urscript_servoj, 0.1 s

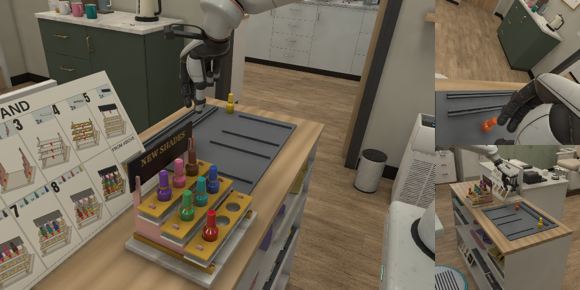R joints -3 15 94 -50 58 47, 698 -48 173, -2 0 -100, 73 -68 -1, 21, tips 21 45 177, 34 88 178, 9 87 178, -14 57 94, -30 56 85. Torso joints 450. Base. Camera 299 673 509, 36 -79 -49, -90 -44 4
servoj([-0.0500, 0.2604, 1.6376, -0.8710, 1.0200, 0.8283])
rq_move(216)
set_thumb([0.021, 0.045, 0.177])
set_index([0.034, 0.088, 0.178])
set_middle([0.009, 0.087, 0.178])
set_ring([-0.014, 0.057, 0.094])
set_little([-0.030, 0.056, 0.085])
set_torso([0.450])
set_base([0.000, 0.000, 0.0000])

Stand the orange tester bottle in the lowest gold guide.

servoj([0.0144, 0.3398, 1.5854, -0.8248, 0.9101, 0.7923])
rq_move(217)
set_middle([0.009, 0.088, 0.178])
set_little([-0.030, 0.056, 0.084])
